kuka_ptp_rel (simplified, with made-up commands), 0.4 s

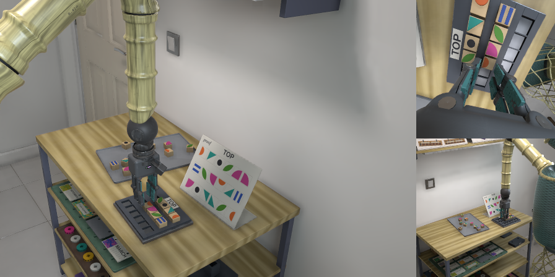R joints 132 19 -15 130 -124 -1 44, 494 -406 61, 1 0 -100, -83 56 -1, 30. Torso joints 701. Base. Camera -412 -933 825, 83 30 -47, 36 -93 4

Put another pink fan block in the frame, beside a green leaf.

PTP_REL {A1 -1.40, A2 -11.54, A3 -0.48, A4 -3.77, A5 0.17, A6 9.58, A7 -0.80}
